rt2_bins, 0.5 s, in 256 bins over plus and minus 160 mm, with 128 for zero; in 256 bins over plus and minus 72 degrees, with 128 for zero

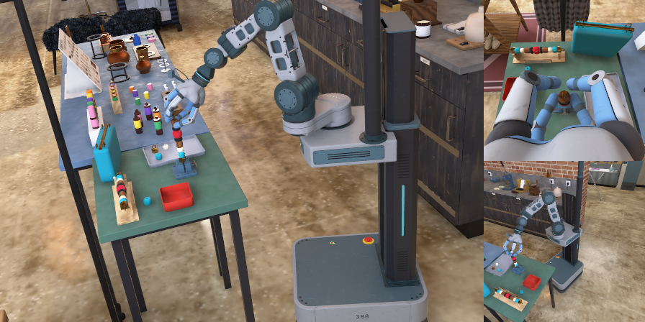R 614 49 215, 68 20 -71, -28 -82 -50, 29, tips 0 -21 155, 18 0 153, 0 27 157, -28 0 157. Base. Camera 173 1872 1013, 10 -87 -47, -99 -5 -12

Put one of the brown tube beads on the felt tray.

0 128 128 157 128 128 128 232 128 128 128 128 128 128 128 128 128 128 128 128 128 128 128
